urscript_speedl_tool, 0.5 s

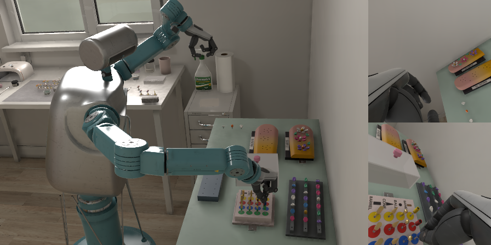R 171 813 1056, 5 100 4, 84 -6 54, 0, tips 15 42 124, 18 48 125, 7 44 67. L 28 543 1617, 0 100 0, -100 0 -9, 7, tips 18 -31 106, 18 -63 108, 7 -43 74. Base. Camera 879, -4 45 89, 100 9 0

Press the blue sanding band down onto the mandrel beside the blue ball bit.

speedl(in_tool([-0.001, 0.004, -0.018, -0.02, -0.01, 0.00]), a=5) # right
rq_move(255) # right
set_thumb([0.000, 0.000, 0.000]) # right
set_index([0.000, 0.000, 0.000]) # right
set_middle([0.000, 0.000, -0.002]) # right
speedl(in_tool([0.000, 0.000, 0.000, 0.00, 0.00, 0.00]), a=5) # left
rq_move(235) # left
set_thumb([0.000, 0.000, 0.000]) # left
set_index([0.000, 0.000, 0.000]) # left
set_middle([0.000, 0.000, 0.000]) # left
set_base([0.000, 0.000, 0.000])
